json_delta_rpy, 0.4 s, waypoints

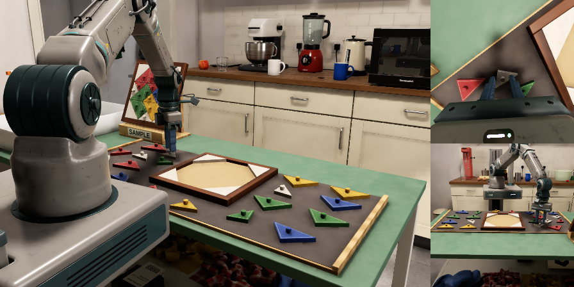R 654 214 46, 1 0 -100, -59 -81 0, 30. Base. Camera -332 -496 423, 84 46 -29, 48 -88 0

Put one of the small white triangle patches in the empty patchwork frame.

{"arm": {"position": {"x": -1.1, "y": -0.3, "z": -12.5}, "rotation": {"roll": -0.1, "pitch": 0.3, "yaw": 0.0}, "grip": 0.00}}
